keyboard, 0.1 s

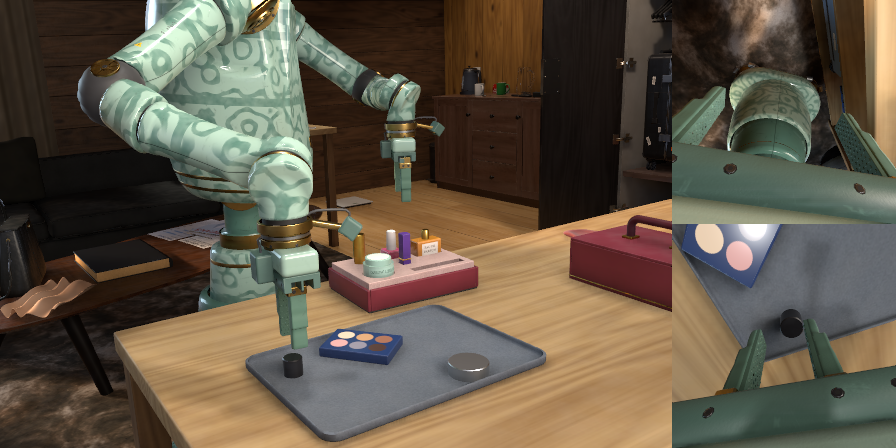R -74 335 791, 0 100 0, 37 0 -93, 39. L 133 280 1421, 0 100 0, 2 0 -100, 110. Base. Camera 394, -1 24 97, 100 5 0

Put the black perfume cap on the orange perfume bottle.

R> f1 s1
